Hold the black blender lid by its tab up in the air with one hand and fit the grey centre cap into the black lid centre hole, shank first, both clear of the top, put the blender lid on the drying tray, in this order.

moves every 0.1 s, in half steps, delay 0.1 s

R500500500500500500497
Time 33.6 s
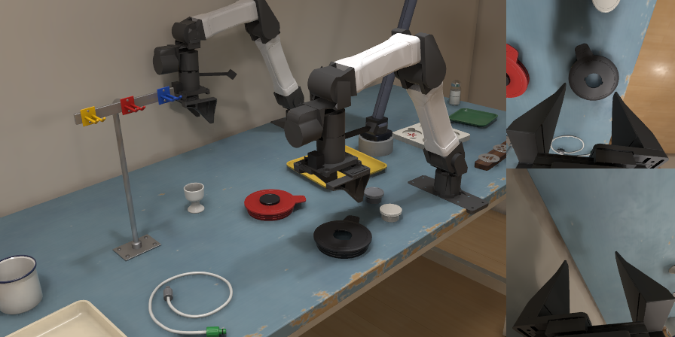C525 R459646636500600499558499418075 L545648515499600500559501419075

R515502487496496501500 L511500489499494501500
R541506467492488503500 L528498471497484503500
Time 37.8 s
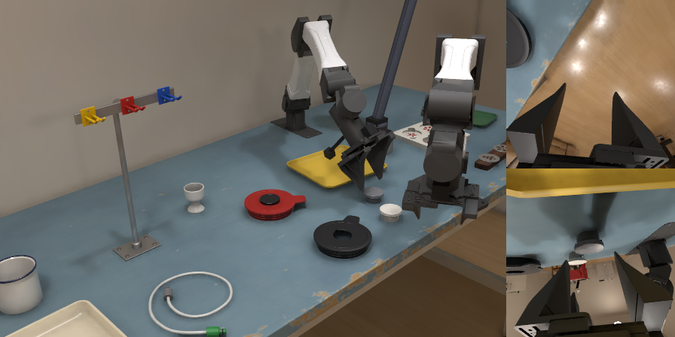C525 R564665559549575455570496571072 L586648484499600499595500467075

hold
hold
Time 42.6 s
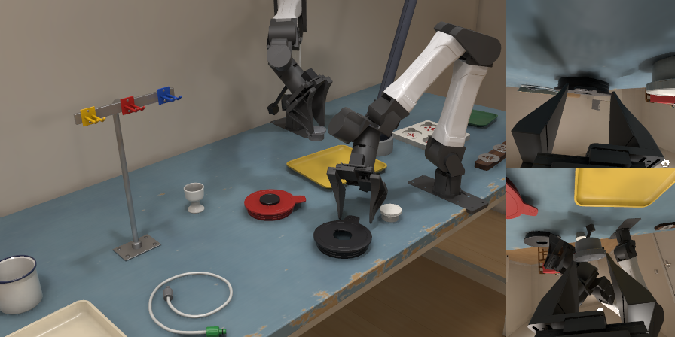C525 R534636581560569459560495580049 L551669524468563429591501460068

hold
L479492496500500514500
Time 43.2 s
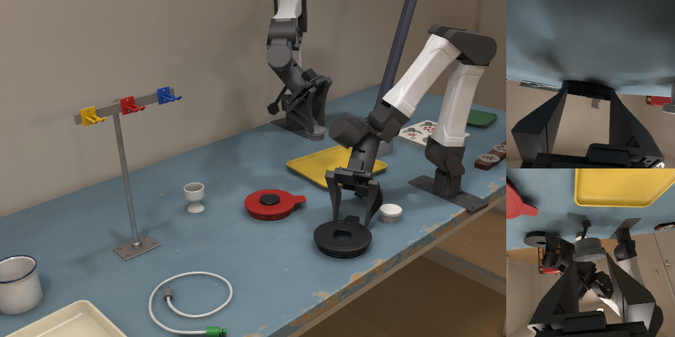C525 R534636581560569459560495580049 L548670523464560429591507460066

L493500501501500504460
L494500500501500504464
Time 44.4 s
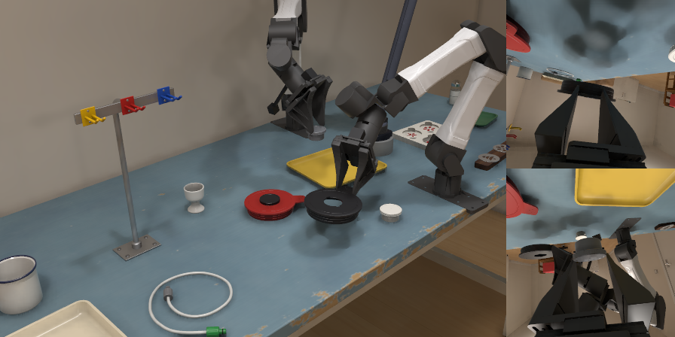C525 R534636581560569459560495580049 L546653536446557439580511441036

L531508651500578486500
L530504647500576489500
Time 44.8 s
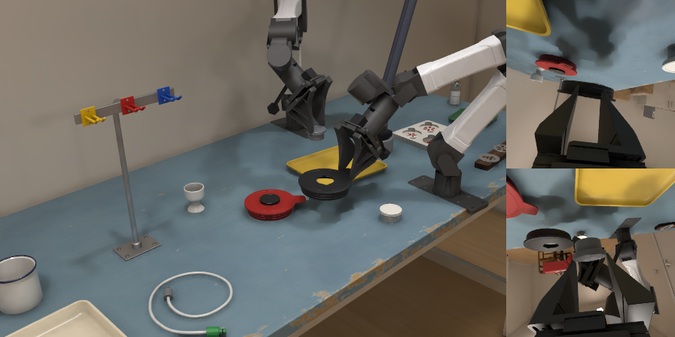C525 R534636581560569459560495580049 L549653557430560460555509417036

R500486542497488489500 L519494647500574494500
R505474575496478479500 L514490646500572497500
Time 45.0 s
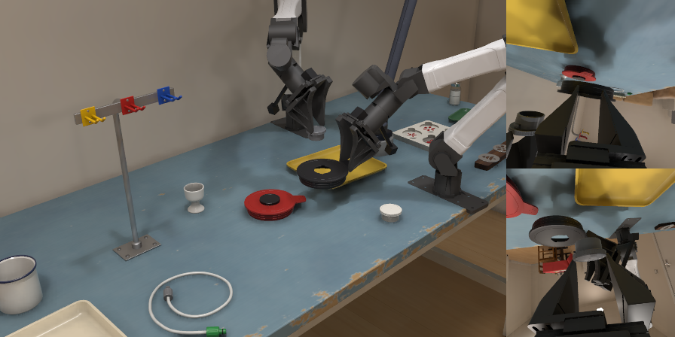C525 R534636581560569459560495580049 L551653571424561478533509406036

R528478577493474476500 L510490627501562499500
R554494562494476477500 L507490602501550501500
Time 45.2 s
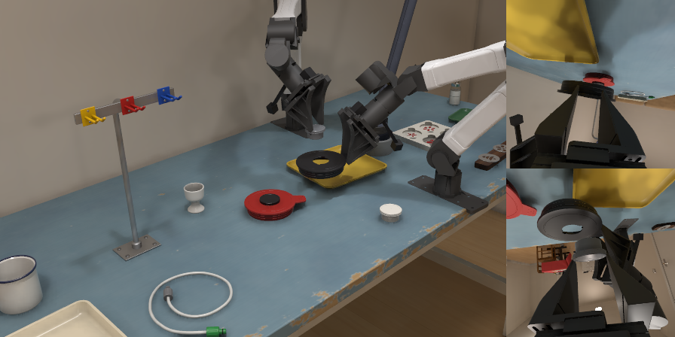C525 R533635584561568460559495581049 L552652580422562489520508402036

R557504536 L502490566503534503500
L498490540
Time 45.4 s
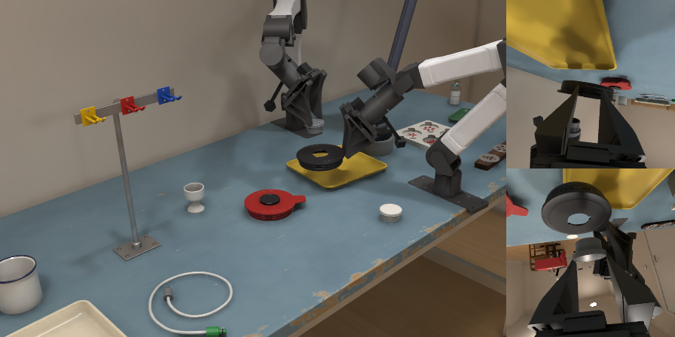C525 R535634590567564463554492584049 L554653588422563500506508400036

R520496497
hold
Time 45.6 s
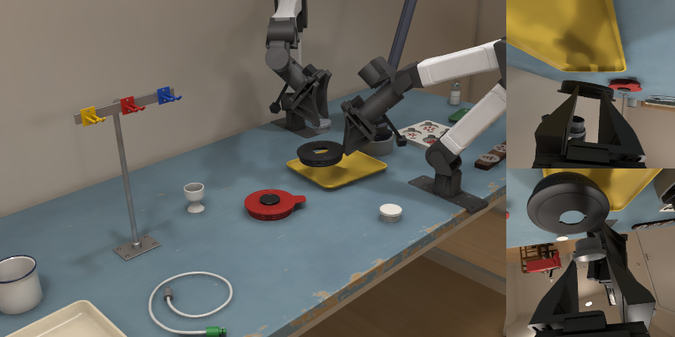C525 R539635593570562466550490586049 L554652591422563505500508400036

hold
hold
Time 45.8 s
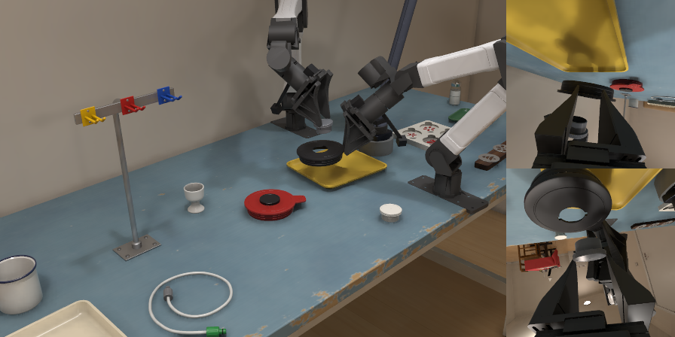C525 R540635592571562466550491586049 L554652592422563506498508400036

R500510492497498494500
R497524489499494493500
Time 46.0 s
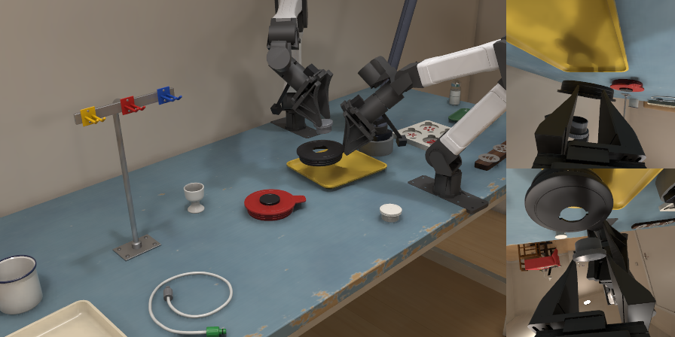C525 R540635592571562465550491586049 L554652592422563506498508400036

R493536485498492490500
R491542483496490490500
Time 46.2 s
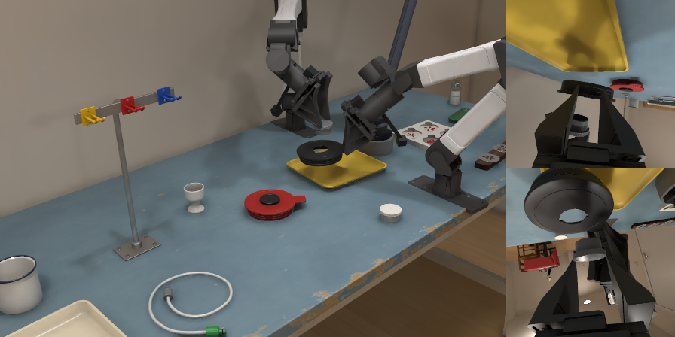C525 R539637592572561466549490586049 L554652592422563506498508400036

R491538483496490490500
R493534485493490490500
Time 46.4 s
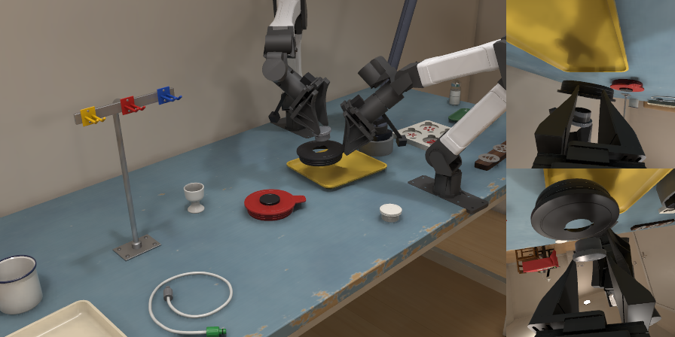C525 R538641591573560468548488587049 L554652592422563506498508400036

R496524484
R500512489493494493500
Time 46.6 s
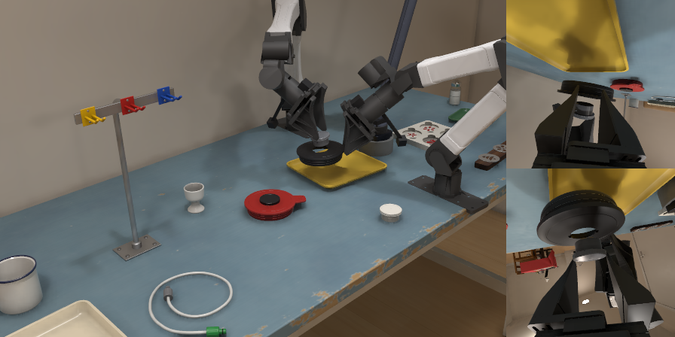C525 R537644590575559469546487588049 L554652592422563506498508400036

hold
hold
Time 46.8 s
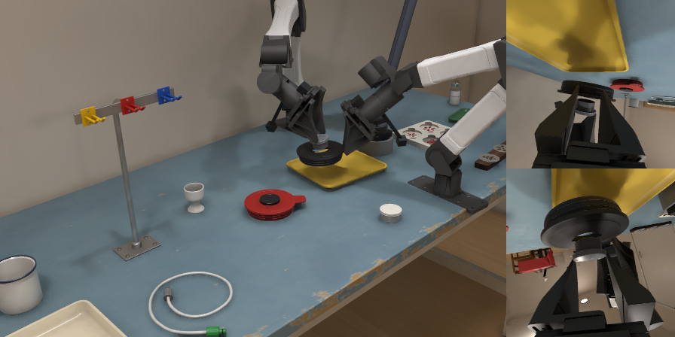C525 R537645589576558469545488588049 L554652592422563506498508400036

hold
hold
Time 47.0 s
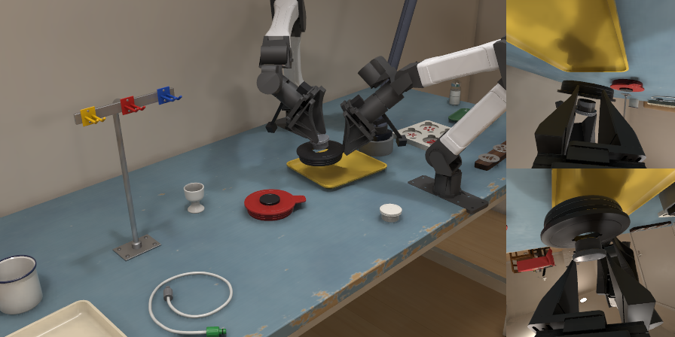C525 R537645589576557469545488589049 L554652592422563506498508400036

R501500496 L493492504
R501504496 L490492502501500504500
R501508496500500497500
R503512497503498497500
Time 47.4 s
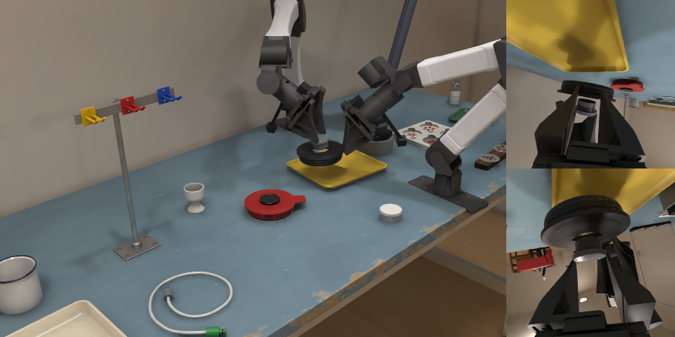C525 R537645589576557469545488589049 L554652592422563506499508400036

R503510497
hold
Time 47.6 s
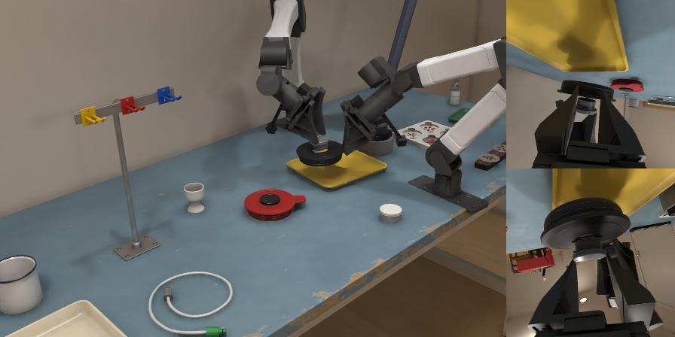C525 R537646589576557470545487589049 L554652592422563506499508400036

hold
hold
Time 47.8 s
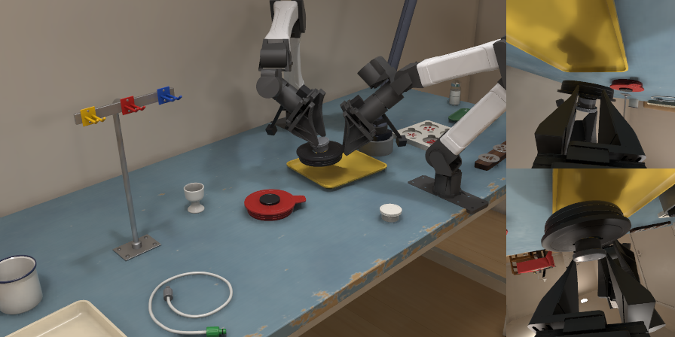C525 R537647589577557470545486588049 L554652592422563506499508400036

R494500497499502499500 L492490503
R489500497499504499500 L492490503501500504500
R489500497
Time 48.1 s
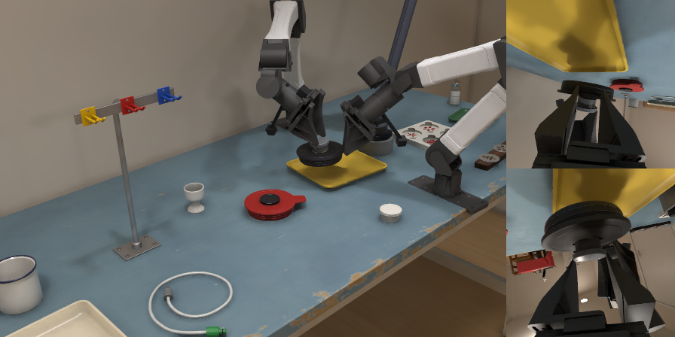C525 R537647589576557470545486588049 L554652591422563506499508400036

R491500497 L492492503
R493504496
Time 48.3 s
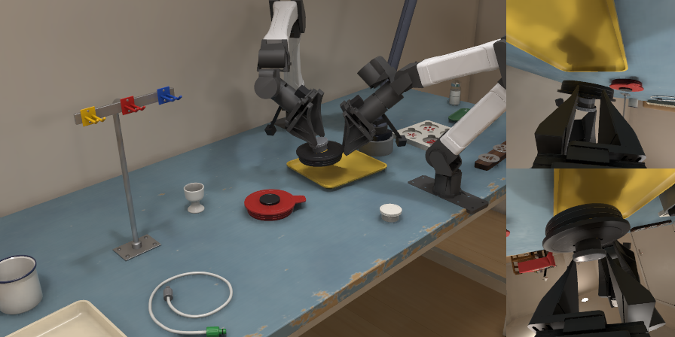C525 R536647589577556470546486588049 L554652591422563506499508400036

R496508496500500500500 L494492503
R499512496
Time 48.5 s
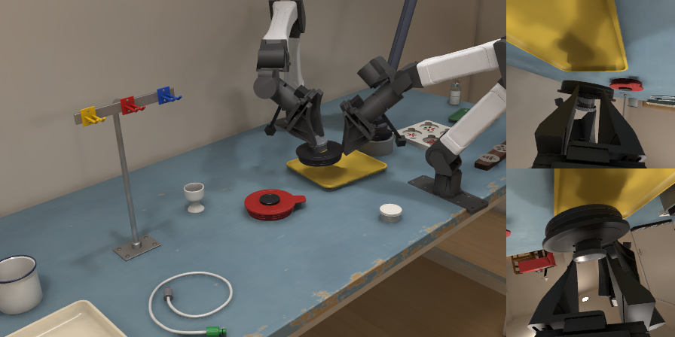C525 R536647589577556469546485588049 L554652591422563505500508400036

R500514497503498500500
R503514497
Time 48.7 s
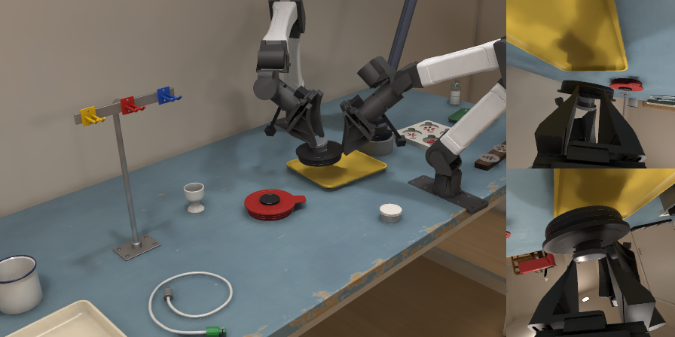C525 R536647589577556470546484588049 L554652591422562506499508400036

R504514499503498500500 L496494504
R501512499
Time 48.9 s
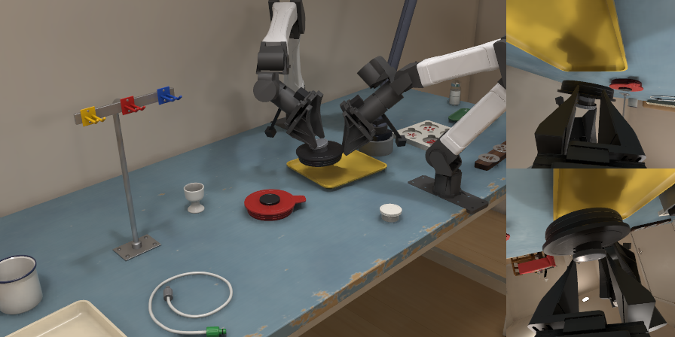C525 R536648589578556471545484588049 L554652591422563506499508400036

hold
hold
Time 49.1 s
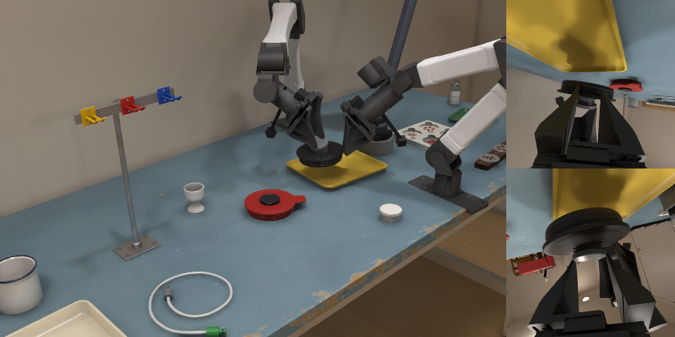C525 R537648589578555471545483588049 L554652591423563506499508400036

L493490504503500506500
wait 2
R499510499494500511500
R500512497492500520500 L490492504
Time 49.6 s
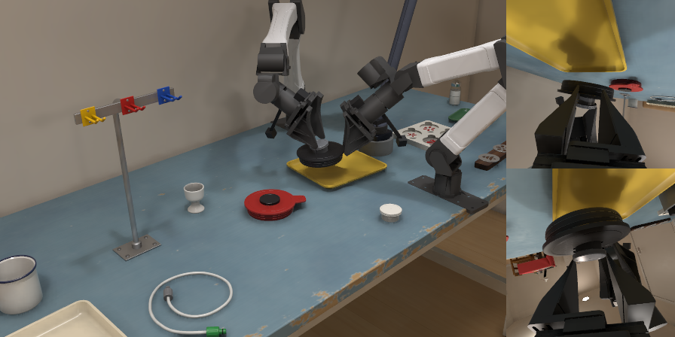C525 R537648589578555471545483588049 L554652591423563506499508400036

R500520497492500528500
R500526497495502531500
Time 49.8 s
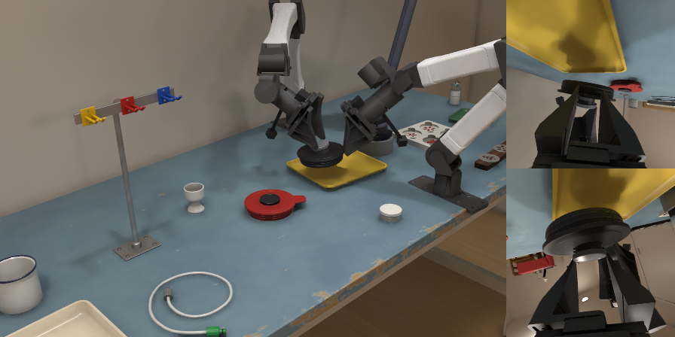C525 R537649589577556471544485588049 L555653591423564506499508400036

R497524494
hold
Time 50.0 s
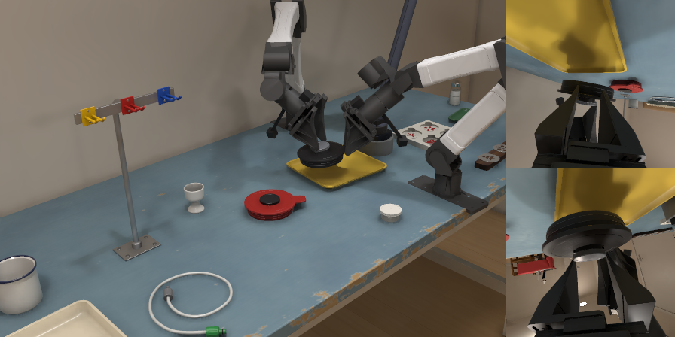C525 R538650589573561470545490589049 L555653591423564506499508400036

R496508493499504510500
hold
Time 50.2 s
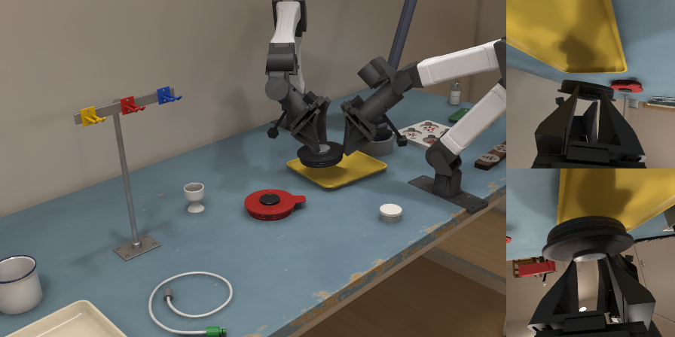C525 R538652589571564470545491589049 L554653591423564506499508400036

R494502494497502506500
hold
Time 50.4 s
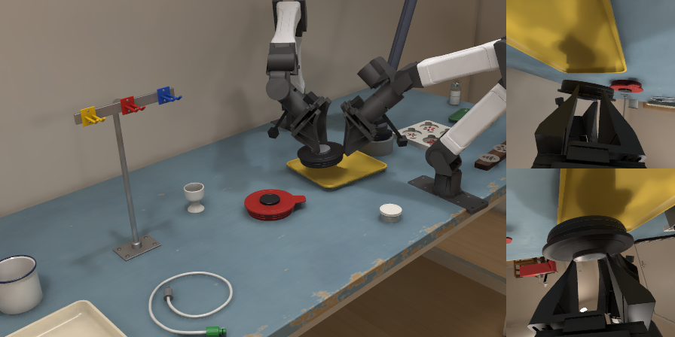C525 R538652589570565470546492589049 L555653591423564506499508400036

hold
R497500497499500501511 L493492501501498504500
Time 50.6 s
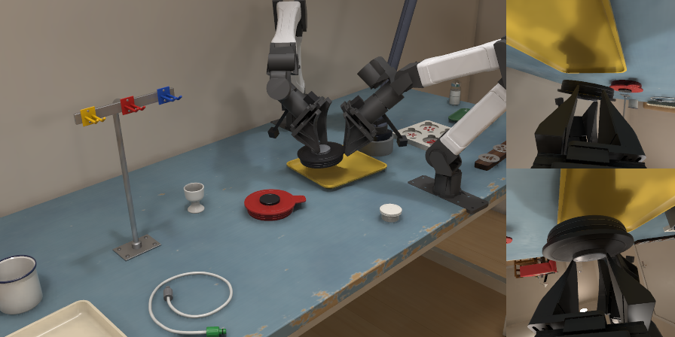C525 R538652589570565470546492588049 L555653591423564506499508400036

R501500499500500500500 L496494499500498503500
hold
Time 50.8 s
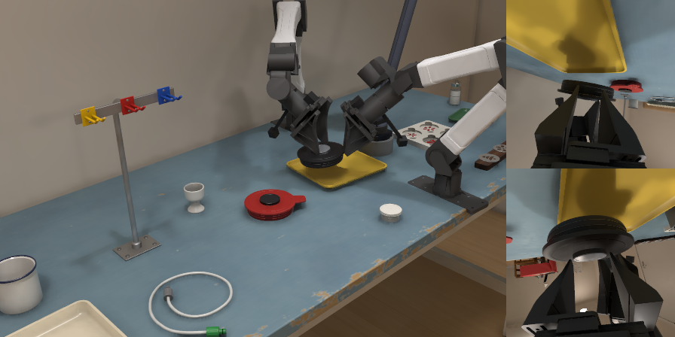C525 R538652589570565470546492588060 L555653591423564506499508400036

L497496497
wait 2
R479482507500500497500
R456468516500502497500 L496496499
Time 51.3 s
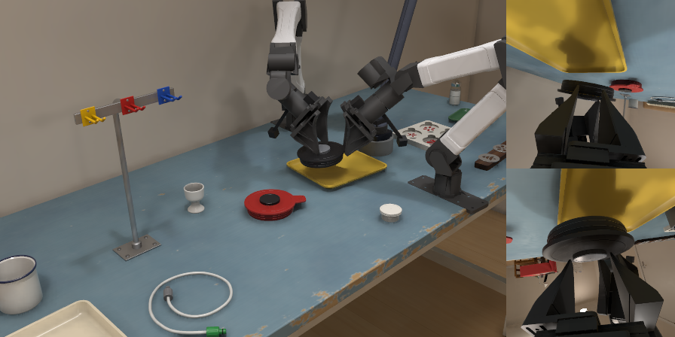C525 R538652589569565469546492588060 L555653591423564506499508400036

R427458535507514499500
R409458556514530503500 L499498501
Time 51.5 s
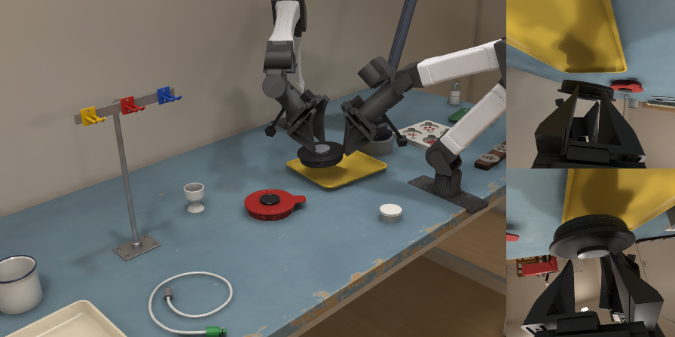C525 R532650589568565467549493587060 L555653591423564506499508400036

R409468567523548503500 L514510517497496500500
R416484569528560505500 L533524535497496497500
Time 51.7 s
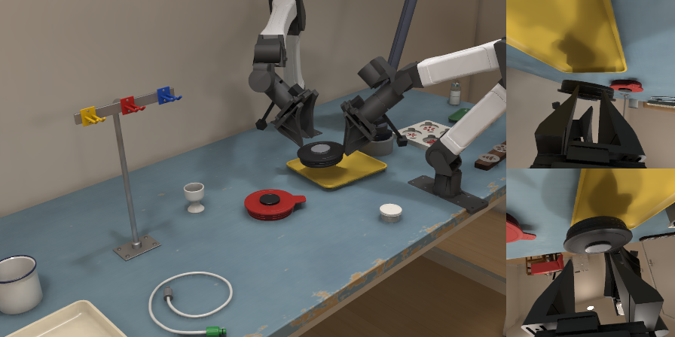C525 R527647592566565463554492584060 L555653592423564506498508400036

R423498567533570507500 L550540555499494496500
R427506566534578505500 L557550562499490496500
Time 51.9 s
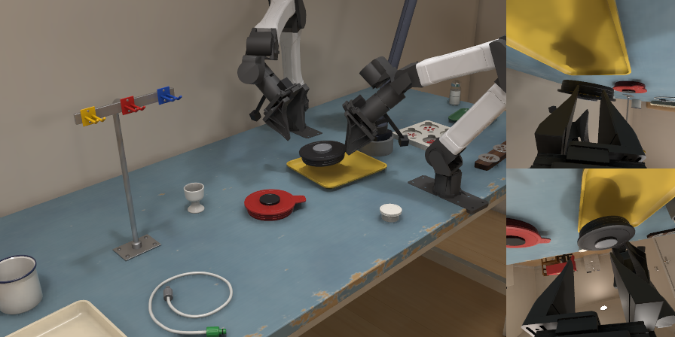C525 R521645597560568458565488575060 L557654596424564508496507400036

R426508562533582507500 L542552552503486500500
R423508559533584507500 L519550532
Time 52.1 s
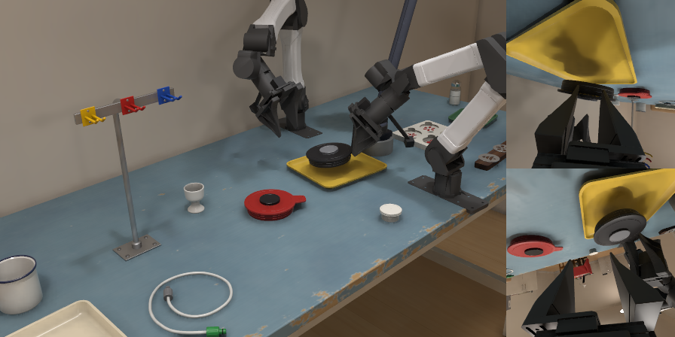C525 R516645602552572454577483562060 L563659602426567508494506400036

R424508560535584507500 L499546516
R426510564535584507500 L489540511510486510500
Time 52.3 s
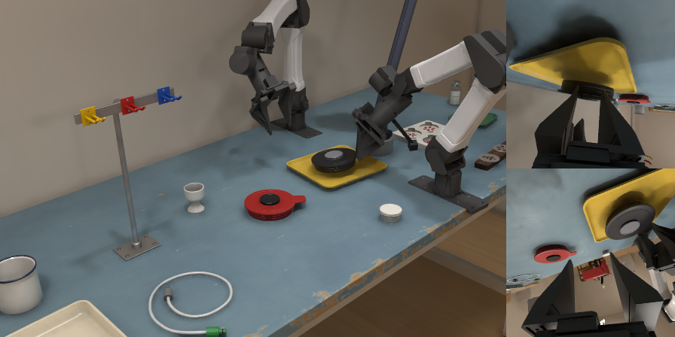C525 R510646608540577450589480540060 L566665603427568505497504400036

R426510567537584505500 L485530513
R427510569534582505500 L487524510
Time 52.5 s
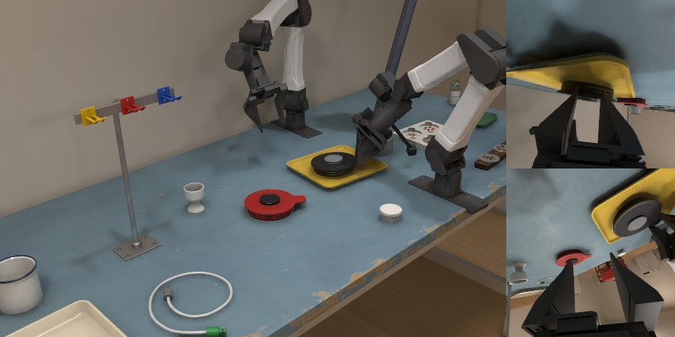C525 R504646612529581449595479521060 L565668604425566504500506400036

R436508560531572505500 L492514509
R450506551527560504500
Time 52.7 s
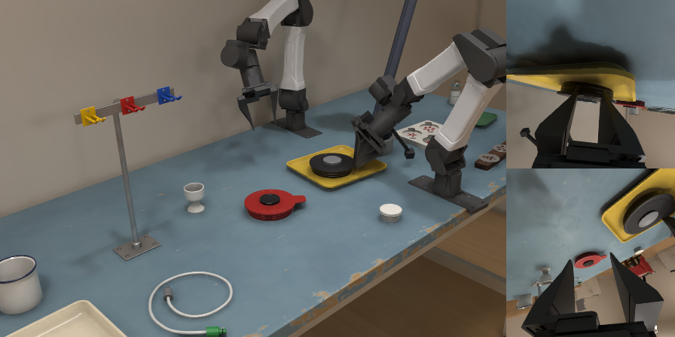C525 R500646615522584450598479506060 L564669604424565504501508400036

R468506539
R483504526513526501500
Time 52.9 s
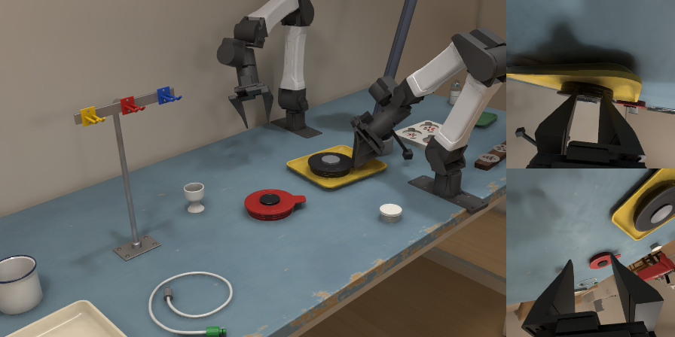C525 R497647618514587452598480492060 L563669605423564504501509400036

hold
hold
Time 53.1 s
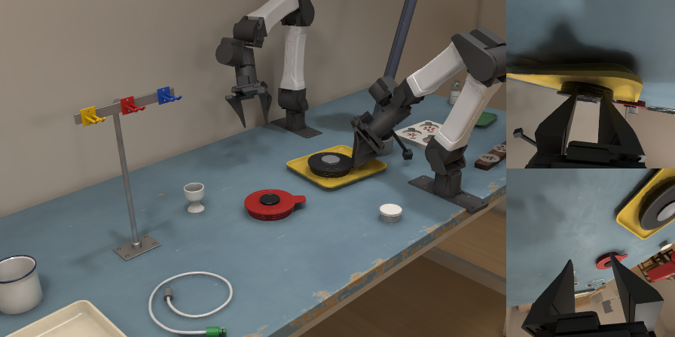C525 R495647620511588454597480485060 L563669605423564504501509400036

hold
hold
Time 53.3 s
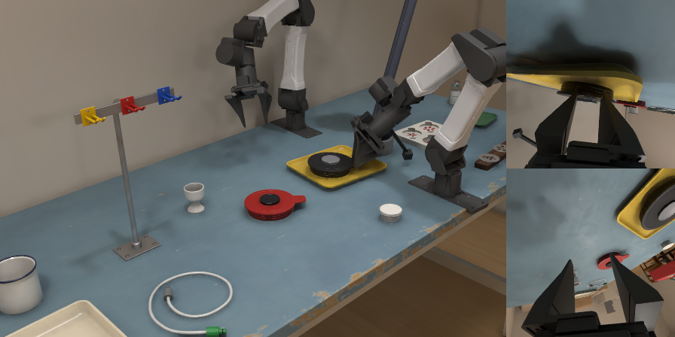C525 R495647620510588454597481484060 L563669605423564504501509400036

L500500500500500500522
L497496500501500501500
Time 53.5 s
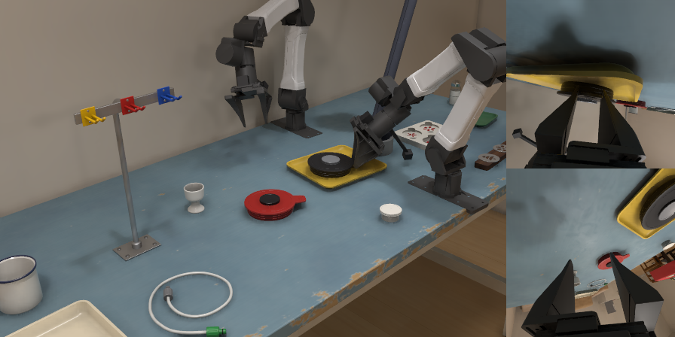C525 R495647620510588454597481484060 L563669605423564504502509400036

L497494500
hold
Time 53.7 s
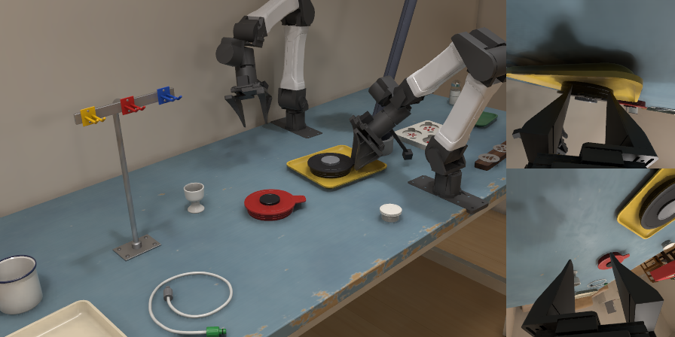C525 R495647620510588454597481484060 L563669605423563504502509400058

L499498501501500501500
hold
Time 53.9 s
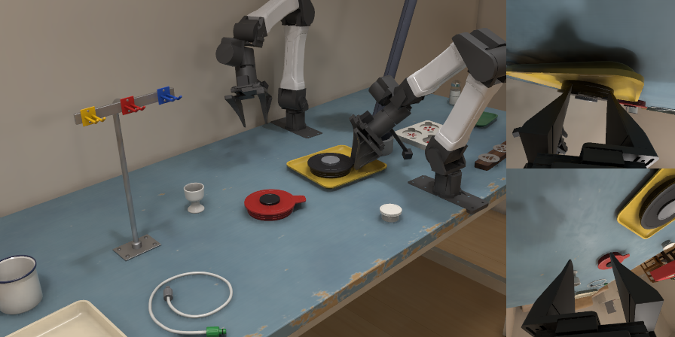C525 R495647620510588454597481484060 L563668605423563505502509400058

hold
L503484497500498503500
L508466494501496504500
L520444491
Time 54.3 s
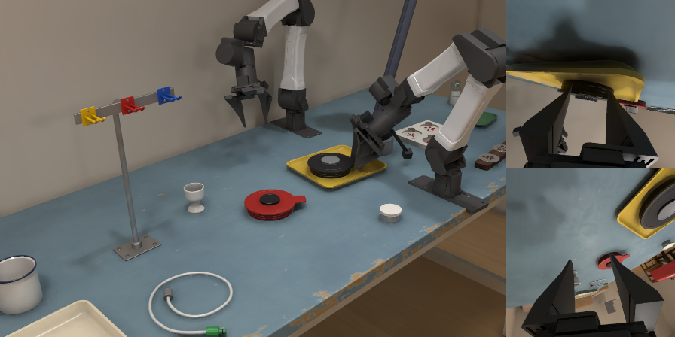C525 R495647620510588454597481484060 L563667605422563505501510401058

L532430487
L545418480
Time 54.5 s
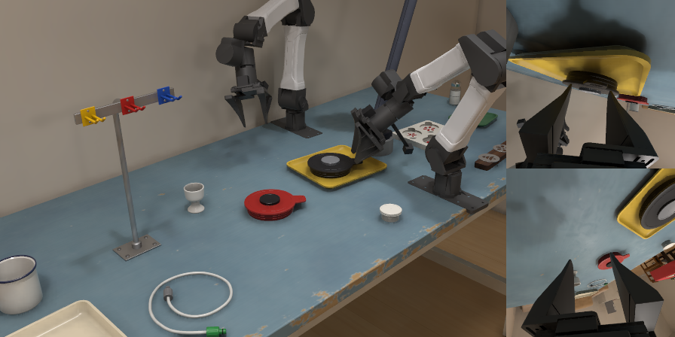C525 R495647620510588454597481484060 L565660607421560508500514401058

L553414471
L552424464
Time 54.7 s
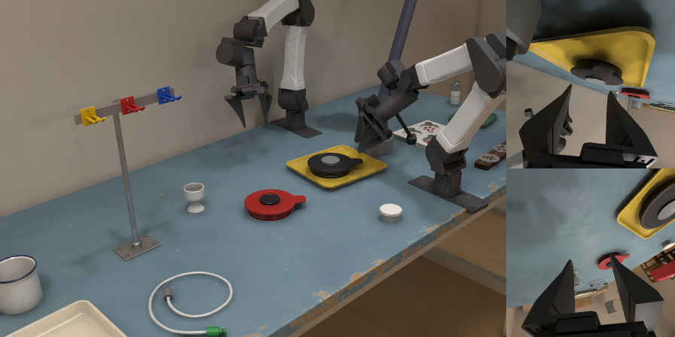C525 R495647620510588454597481484060 L568653609420560510500516401058

L543442459
L531468457
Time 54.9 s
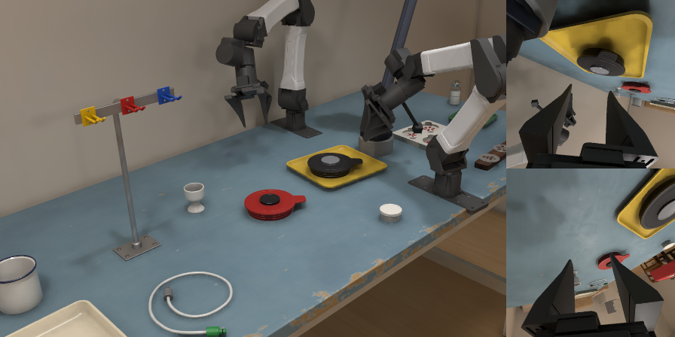C525 R495647620510588454597481484060 L571647608421560510500516401058

hold
L508498472490494499500
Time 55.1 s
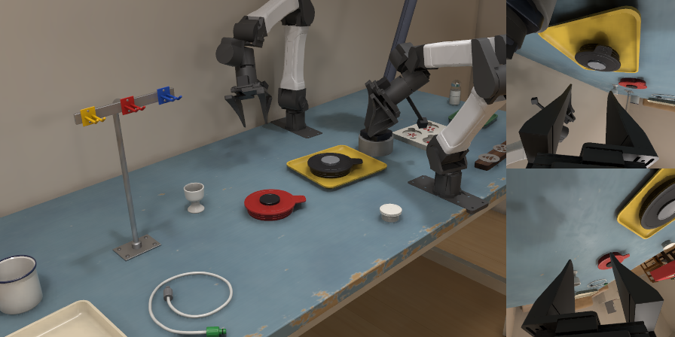C525 R495647620510588454597481484060 L573645607421561508501514401058

hold
hold
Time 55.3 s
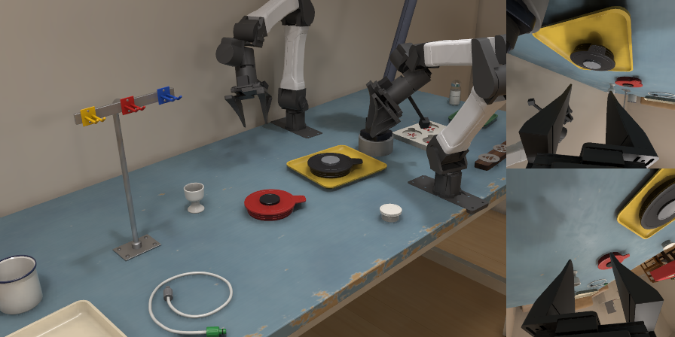C525 R495647620510588454597481484060 L574645604422562505502511401058

hold
hold
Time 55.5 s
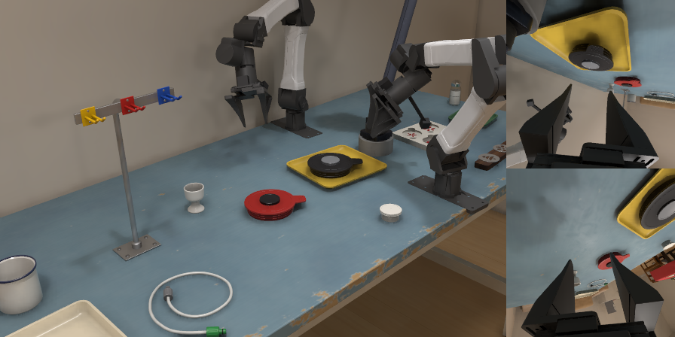C525 R495647620510588454597481484060 L574645604422562505502511401058

hold
hold
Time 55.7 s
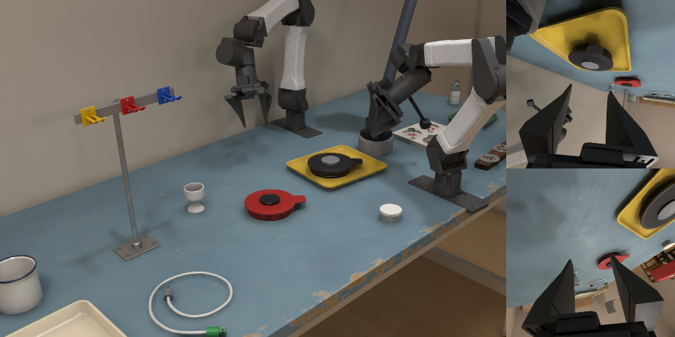C525 R495647620510588454597481484060 L574645604422562505502511401058

hold
hold
